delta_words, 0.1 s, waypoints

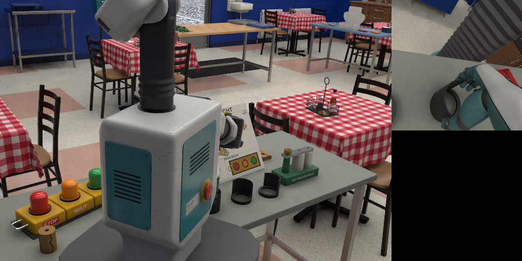R 95 791 1386, 0 100 0, -4 0 -100, 74, tips 15 2 125, 21 92 125, 4 89 125, -12 88 122, -27 84 111. Base. Camera 854, 2 37 93, 100 -4 0

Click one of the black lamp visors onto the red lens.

R right 1 up 1 cw 1 close 41t502532497i500481500m500493499r500497500l499504499 B500499500
